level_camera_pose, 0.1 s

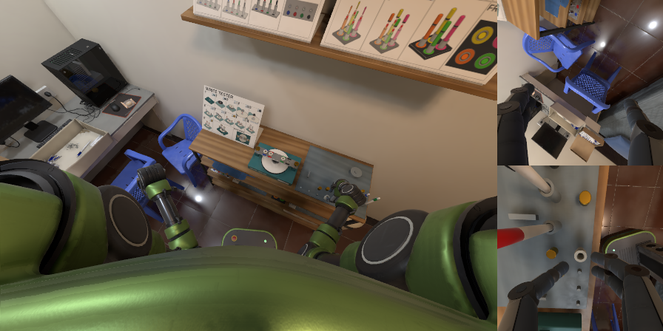R 461 908 265, 0 100 0, -30 0 -95, 32, tips 0 -25 146, 12 24 147, -12 24 147. L -435 765 270, -35 82 45, -13 44 -89, 126, tips 0 75 145, 12 -74 147, -12 -74 147. Base. Camera 990, 0 90 44, 100 0 0
R615727316500600500470500405032t500500500i500500500m500500500 L391691317465582545487544411126t500500500i500500500m500500500 B500500500

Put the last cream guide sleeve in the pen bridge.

R615728316500600500470500405032i500501500m500501500 L391691317465582545488544411126
